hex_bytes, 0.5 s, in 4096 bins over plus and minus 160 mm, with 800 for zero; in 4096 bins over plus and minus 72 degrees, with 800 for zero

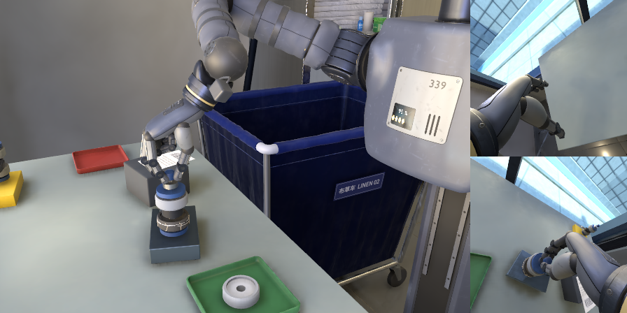R -118 310 654, 0 100 1, -99 0 -13, 8, tips 17 35 124, 24 56 125, 6 59 124, -10 40 59, -21 40 53. L 219 237 212, 0 100 0, 85 0 52, 96, tips 15 12 123, 21 -106 124, 4 -106 125, -13 -107 122, -28 -104 102. Base. Camera 465, 0 39 92, 100 1 0

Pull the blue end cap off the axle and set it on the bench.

8037F87A38038097FFFFF7FB8397E68027F47FE7FA7D87ED80180C7EB7FA8157E2800800800800800800000800800800800800800800800800800800800800800800800800800
